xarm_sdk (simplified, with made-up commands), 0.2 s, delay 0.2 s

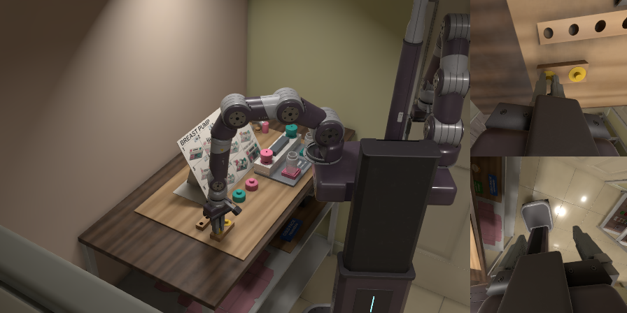R 287 -198 1140, 0 0 -100, 0 -100 0, 94. L -2 545 904, 0 0 -100, 70 -72 0, 13. Base. Camera -1429 407 2250, 81 4 -58, 5 -100 0
right.set_servo_cartesian([287.5, -197.8, 1140.3, 180.0, 0.1, 0.0])
right.set_gripper_position(850)
left.set_servo_cartesian([-1.8, 544.9, 903.9, -179.8, -0.2, 44.1])
left.set_gripper_position(118)
base.move(0.0, 0.0, 0.0)

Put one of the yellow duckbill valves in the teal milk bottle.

right.set_servo_cartesian([287.2, -198.3, 1140.3, 180.0, 0.1, 0.0])
left.set_servo_cartesian([27.0, 534.1, 950.5, -179.7, -0.3, 43.2])
left.set_gripper_position(96)
base.move(0.1, 0.0, 0.0)
